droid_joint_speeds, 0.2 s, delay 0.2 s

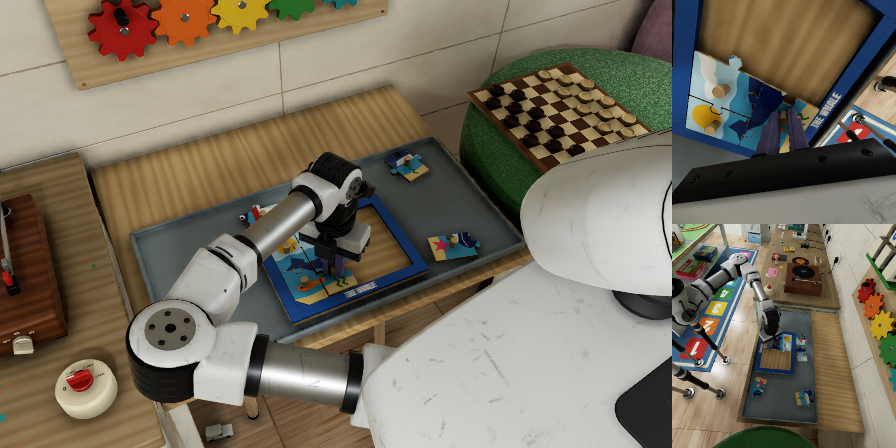R joints -58 98 93 128 85 83 -10, 617 -39 765, -1 -1 -100, -85 -52 1, 12. Torso joints 501. Base. Camera 94 321 1635, 53 -37 -76, -55 -83 2

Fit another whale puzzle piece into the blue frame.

[0.00, -0.02, 0.04, 0.01, 0.04, -0.02, -0.01, 1.00, 0.000, 0.000, 0.000, 0.00]
